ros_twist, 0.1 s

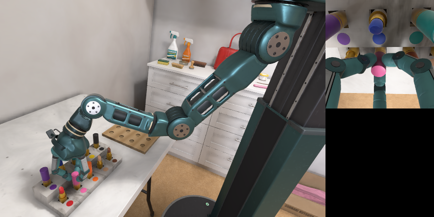R 600 70 75, -1 6 -100, -89 -45 -2, 13, tips 0 -14 151, 11 6 151, -16 9 151. Base. Camera 422 490 551, -15 -88 -46, -99 11 12

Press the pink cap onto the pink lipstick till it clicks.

twist: {linear: {x: 0.002, y: 0.005, z: -0.007}, angular: {x: 0.00, y: 0.00, z: 0.00}}
gripper: {position: 0.015}
thumb: {thumb_x: 0.010, thumb_y: 0.004, thumb_z: -0.004}
index: {index_x: -0.003, index_y: -0.042, index_z: -0.025}
middle: {middle_x: -0.001, middle_y: 0.020, middle_z: 0.017}
cmd_vel: {linear: {x: 0.000, y: 0.000}, angular: {z: 0.00}}
